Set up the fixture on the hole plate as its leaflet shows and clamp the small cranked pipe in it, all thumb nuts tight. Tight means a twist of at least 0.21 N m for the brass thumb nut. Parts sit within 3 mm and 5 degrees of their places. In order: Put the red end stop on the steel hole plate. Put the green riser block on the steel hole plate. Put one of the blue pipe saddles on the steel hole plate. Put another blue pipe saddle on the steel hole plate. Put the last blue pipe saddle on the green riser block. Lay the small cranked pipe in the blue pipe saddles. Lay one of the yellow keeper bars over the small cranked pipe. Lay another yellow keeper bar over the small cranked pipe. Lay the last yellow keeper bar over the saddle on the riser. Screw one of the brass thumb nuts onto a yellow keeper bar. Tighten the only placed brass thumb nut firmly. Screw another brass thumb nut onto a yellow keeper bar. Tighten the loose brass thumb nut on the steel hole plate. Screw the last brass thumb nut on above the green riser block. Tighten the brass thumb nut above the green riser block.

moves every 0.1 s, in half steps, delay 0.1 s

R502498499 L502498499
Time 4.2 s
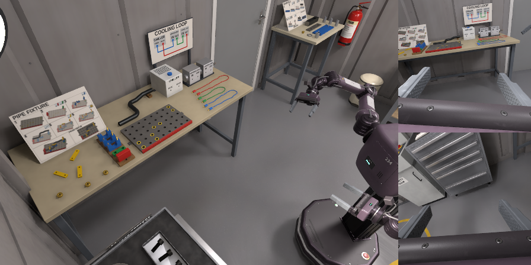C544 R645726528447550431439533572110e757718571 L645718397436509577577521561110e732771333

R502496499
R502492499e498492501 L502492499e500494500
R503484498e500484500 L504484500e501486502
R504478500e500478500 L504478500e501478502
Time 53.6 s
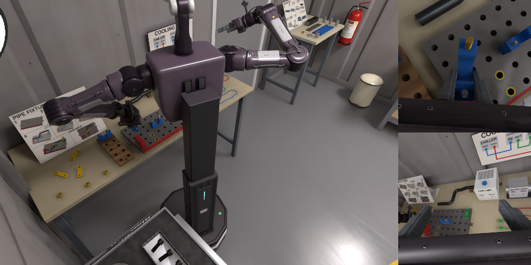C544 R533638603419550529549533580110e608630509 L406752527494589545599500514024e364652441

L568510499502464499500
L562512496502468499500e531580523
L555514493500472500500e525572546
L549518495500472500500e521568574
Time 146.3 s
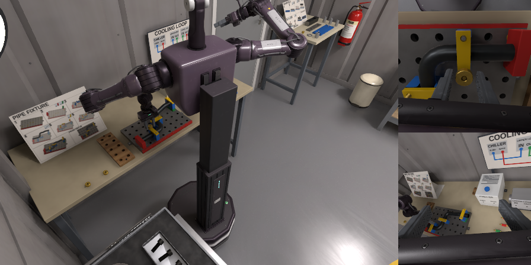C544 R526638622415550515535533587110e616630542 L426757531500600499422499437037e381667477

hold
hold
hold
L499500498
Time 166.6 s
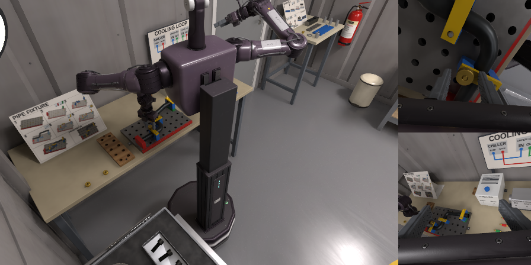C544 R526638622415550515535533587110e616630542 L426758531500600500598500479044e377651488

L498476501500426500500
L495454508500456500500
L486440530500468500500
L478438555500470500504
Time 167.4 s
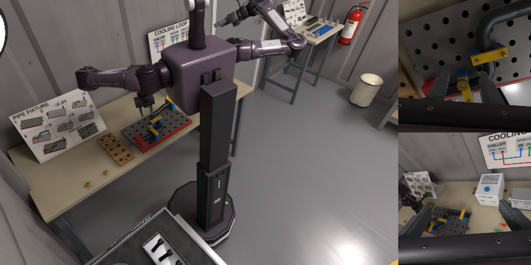C544 R526638622415550515535534587110e616630542 L420743545500600500592500539048e377647491

hold
hold
hold
hold
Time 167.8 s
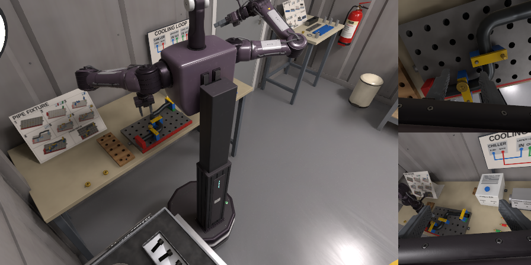C544 R526638622415550515535533587110e616630542 L420743545500600500592500540048e377647491

hold
hold
hold
hold
L497500495500498500500
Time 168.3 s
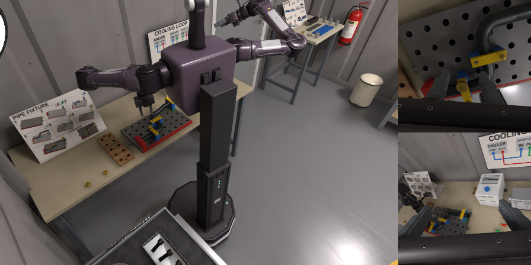C544 R526638622415550515535534587110e616630542 L420743545500600500592500540048e377647491

L489506490500494500500
L478512481501486497500e495496477
L469518470500480496500e492494465
L457522459498474494500
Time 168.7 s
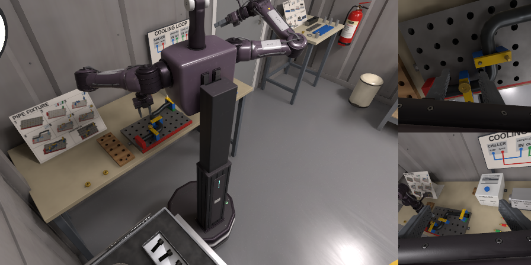C544 R526638622415550515535534587110e616630542 L417745542501600500588499547048e376647486

L448526448497468495500
L441530438497462495500
L439534427498458494500e498494418
L434534416500456496500e504492414
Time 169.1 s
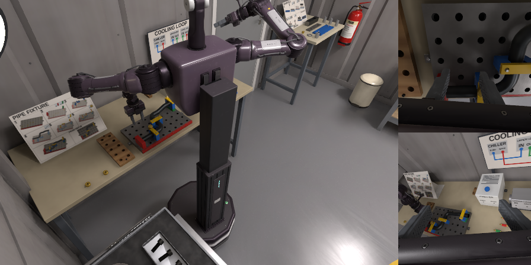C544 R526638622415550515535533587110e616630542 L407750533505600498576497565048e375647474

L431532407499452498500e510490408
L432532394497450499500e516486407
L436526389497452499500
L441522381498452501500
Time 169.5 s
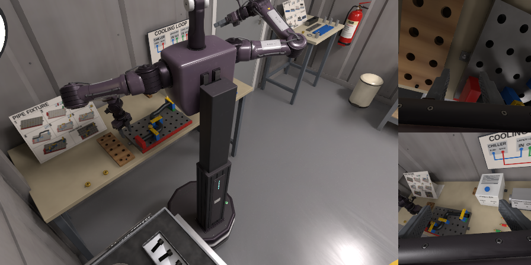C544 R526638622415550515535533587110e616630542 L390759509508600499543497590048e378644448

L444518379499452503500
L452512381499456506500
L461508383497460507500
L469504392499464506500
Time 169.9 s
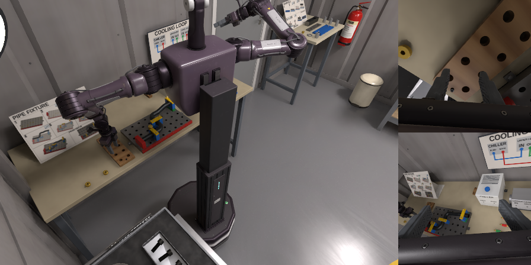C544 R526638621415550515535533587110e616630542 L379762486506600501513499599048e384639434

L476500406499470506500
L481496422499476506500e531484459
L487496439499480506500e528490466
L494496457498486504500
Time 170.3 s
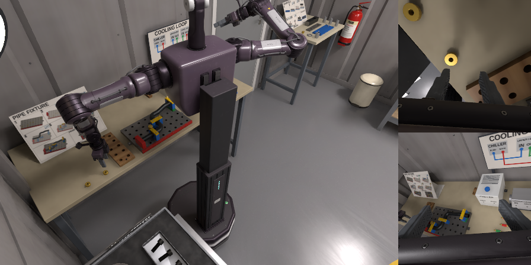C544 R526638622415550515535533587110e616630542 L372763463501600500486500599048e394634421

L498498478499494503500
L501500490
hold
hold
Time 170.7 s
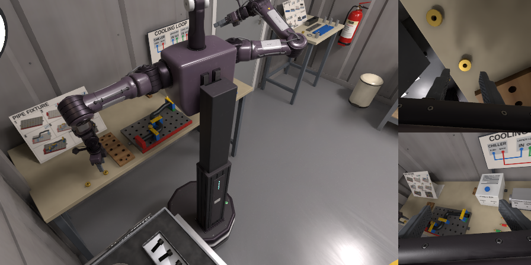C544 R526638622415550515535533587110e616630542 L372762459500600500482500598048e395633420

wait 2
L503498501
hold
L503500501
hold
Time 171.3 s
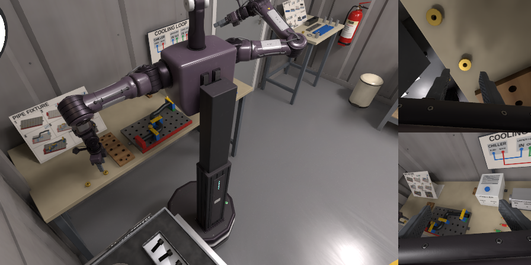C544 R526638622415550515535533587110e616630542 L372762459500600500482500598048e395633420

hold
L502516499
L502536499
L502546499
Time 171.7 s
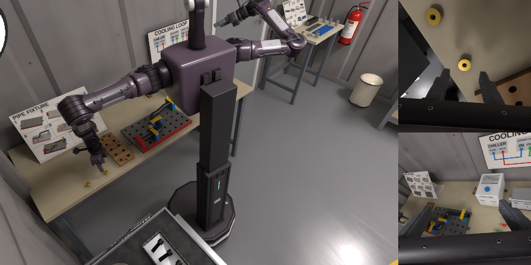C544 R526638622415550515535533587110e616630542 L372764459500600500482500598048e394634421

L502548499
L502538499
L502524499
L503518498
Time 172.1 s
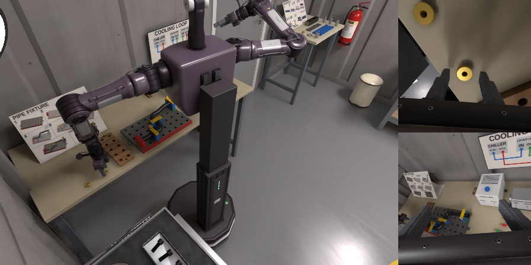C544 R526638622415550515535533587110e616630542 L372774459500600500482500598048e388638428

L503516498
L502508499
hold
hold
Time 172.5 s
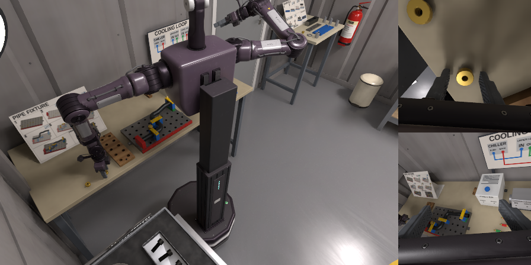C544 R526638621415550515535533587110e616630542 L372777459500600500482500598048e386639431

L500498500500500500471
hold
hold
hold
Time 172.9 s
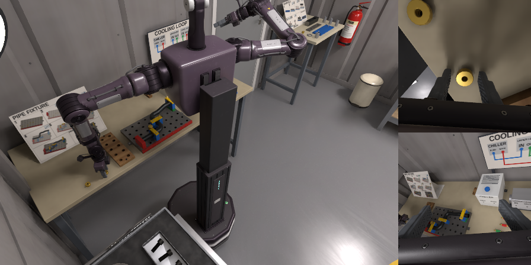C544 R526638622415550515535533587110e616630542 L372777459500600500482500598036e386639431

hold
hold
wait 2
L502482515500490500500
L501464535500478500500
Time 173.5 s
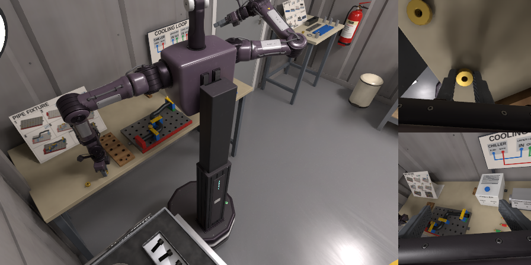C544 R526638622415550515535533587110e616630542 L372776461500600500479500598027e387639430

L502458563500476500500
L504458588500476500500
L507460600500476500500
L512466604500476500500
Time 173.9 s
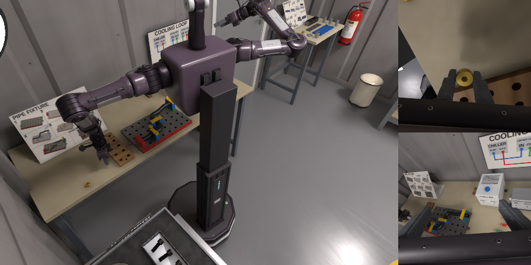C544 R526638622415550515535533587110e616630542 L373767478500600500461500592027e385639432

L516470603500476500500
L521470600500474500500
L529472600500474500500
L535474599500476500500
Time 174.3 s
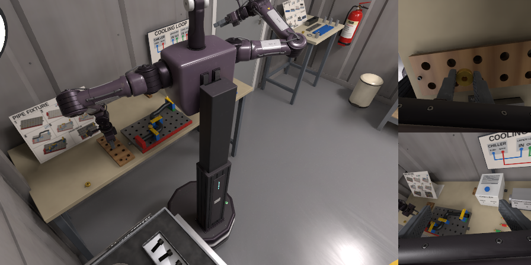C544 R526638622415550515535533587110e616630542 L377761502500600500444500583027e379643445

L540476596500476500500
L548476593502476499500
L555478590502476499500
L561478587500476500500
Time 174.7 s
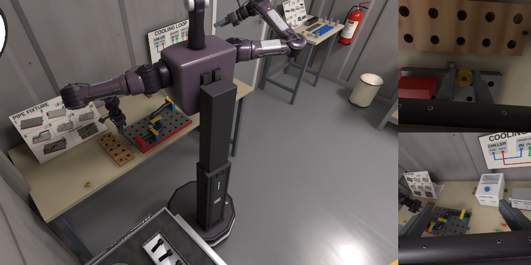C544 R526638622415550515535533587110e616630542 L388755523500600500429500571027e375647461

L566480581500476500500e494512591
L572482575499476498500e501514590
L580484570499474498500e508522587
L586486564500474500500e513522584
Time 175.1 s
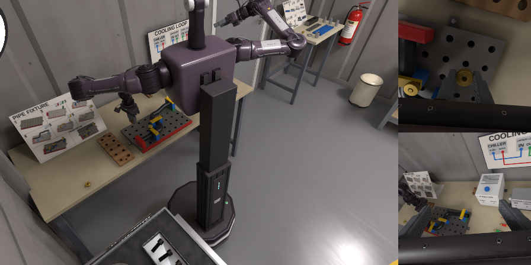C544 R526638622415550515535533587110e616630542 L404752541500600499417501556027e376651480

L589486557501476502500e520518587
L593490552500476500500e526520585
L594494547502476499500e532518584
L591498539502476499500e537508583
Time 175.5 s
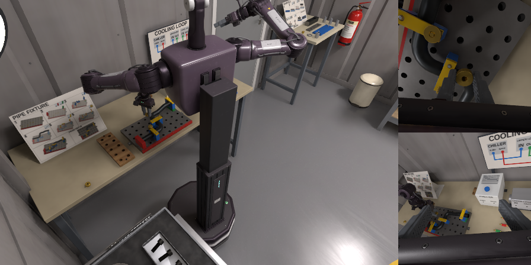C544 R526638622415550515535533587110e616630542 L425750553500600500408500539027e381655499

L574506526500474500500e534506568
L550512515500476500500e528514544
L525508505502486499500e515510519
hold
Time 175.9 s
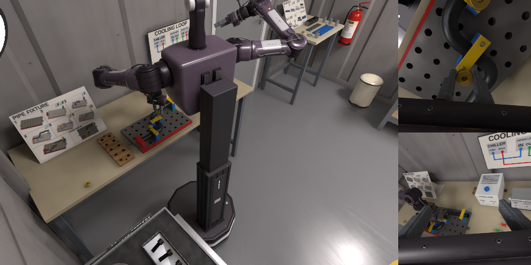C544 R527638622415550515535534587110e616630542 L437751558500600500403500524027e387657510

hold
hold
hold
hold
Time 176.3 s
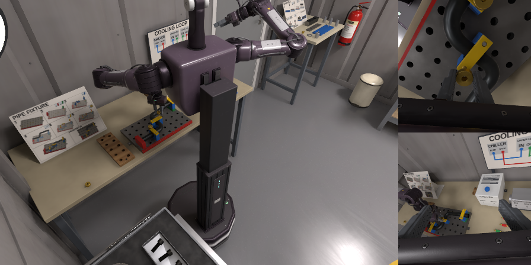C544 R526638622415550515535533587110e616630542 L436751558500600500403500524027e387657509

L501504497
L500510496
L500512496
L499512498
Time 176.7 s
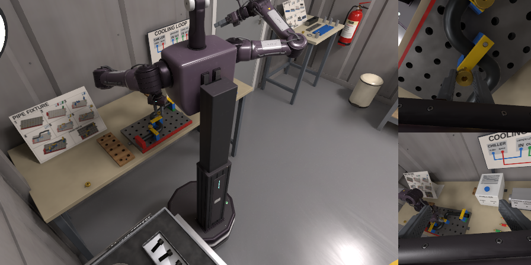C544 R526638622415550515535534587110e616630542 L437753558500600500403500524027e387658509

L499514498500500500500
L501514497
L501510497
L501506497
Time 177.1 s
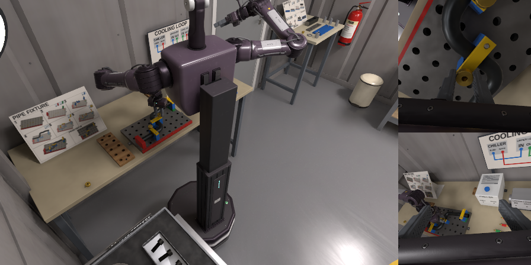C544 R526638622415550515535533587110e616630542 L437757558500600500403500524027e388659509

hold
hold
hold
L502502499500546500500
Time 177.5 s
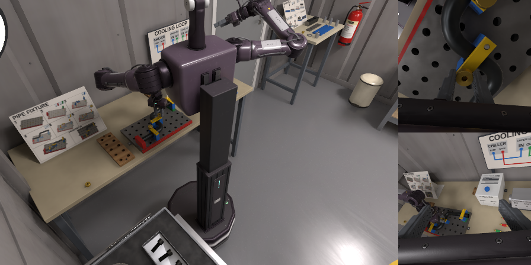C544 R526638622415550515535533587110e616630542 L437757558500600500403500524027e388659510

L502502499500592500500
L502502499500608500500e503474519
L502502499500610500500
L502502499502608499500
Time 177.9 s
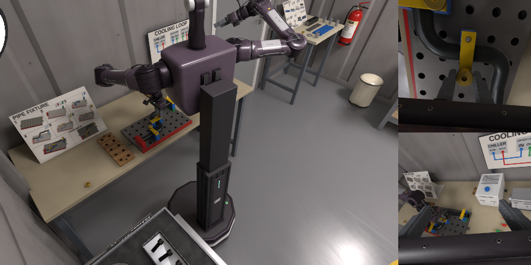C544 R526638622415550515535533587110e616630542 L436757558500600500446500584027e388654513

L502502499502608499500e505470518
L501502497500610500500
L501502497500610500500
L501502497502608499500e508468521
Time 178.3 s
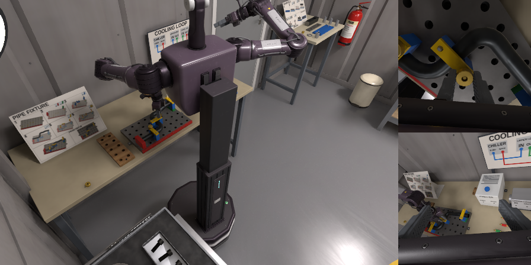C544 R526638622415550515535533587110e616630542 L436757558500600499526501596027e389648517

L501502497502610499500
L501502497500610500500
L501502497500608500500e510482515
L501502497502610499500e503492505
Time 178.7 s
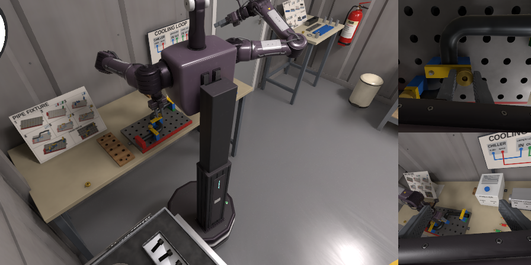C544 R526638622415550515535533587110e616631542 L436757558500600500589500545027e391642520

L501502497502610499500e505502504
L501502497500610500500e500504500
L501502497502608499500e501500502
L501502497502608499500e500502500
